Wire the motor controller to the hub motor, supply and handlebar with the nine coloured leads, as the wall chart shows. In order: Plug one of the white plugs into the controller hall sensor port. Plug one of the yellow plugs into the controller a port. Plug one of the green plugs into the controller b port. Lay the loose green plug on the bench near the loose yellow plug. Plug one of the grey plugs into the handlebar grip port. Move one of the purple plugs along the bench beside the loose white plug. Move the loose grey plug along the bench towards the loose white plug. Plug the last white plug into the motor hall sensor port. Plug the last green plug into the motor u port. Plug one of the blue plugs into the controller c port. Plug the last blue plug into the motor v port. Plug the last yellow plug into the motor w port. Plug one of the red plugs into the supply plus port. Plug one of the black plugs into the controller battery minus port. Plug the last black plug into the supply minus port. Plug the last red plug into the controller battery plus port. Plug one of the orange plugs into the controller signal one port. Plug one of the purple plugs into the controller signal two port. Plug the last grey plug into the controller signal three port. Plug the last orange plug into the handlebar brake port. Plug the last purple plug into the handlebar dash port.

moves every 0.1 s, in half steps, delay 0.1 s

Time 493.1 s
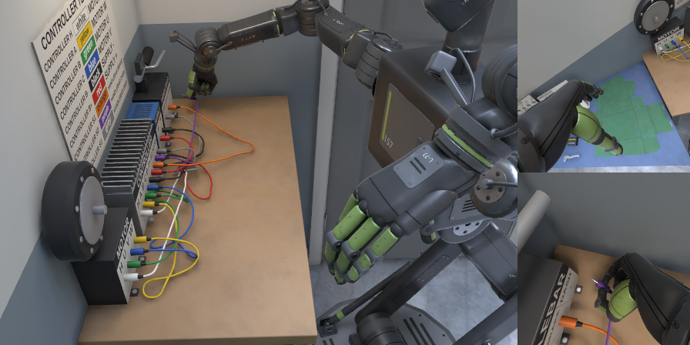C538 R441681569459588476518534592001t519534606i519556608m507545562r490543556l478542551e531616565 L529599341499600501597500525096t515512623i521394624m504394625r487393622l472396602e620578324

R505498511516514496500
R505498511516514496500
R505500511516514496500
R506500513514514496500
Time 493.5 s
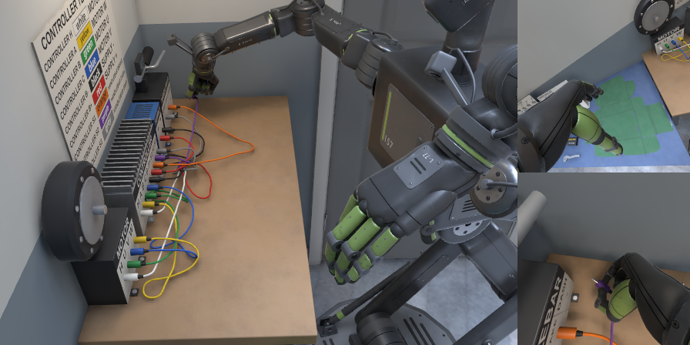C538 R441681571460591490528523593002t519534606i519556608m507545562r490543556l478542551e527615564 L529599341499600501597500525096t515512623i521394624m504394625r487393622l472396602e620578324

R506500515512512497500
R500498498496496500500
hold
hold
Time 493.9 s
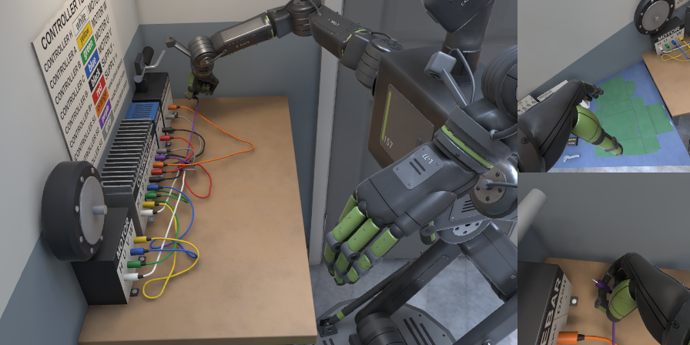C538 R441681571460591491529522593002t519534606i519556608m507545562r490543556l478542551e527615563 L529599341499600501597500525096t515512623i521394624m504394625r487393622l472396602e620578324

Rt499520489i505480483
hold
hold
R498498498498492502500
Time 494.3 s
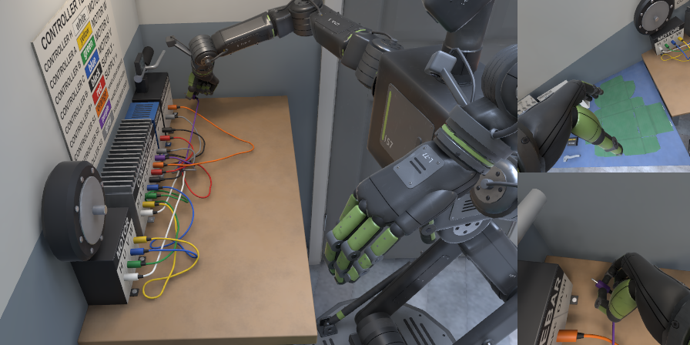C538 R441681571460591491529522593002t518534606i519556608m507545562r490543556l478542551e527615563 L529599341499600501597500525096t515512623i521394624m504394625r487393622l472396602e620578324

R495496495496484502500
R495496493494478501500
R495496493492476501500
R495496493492476501500
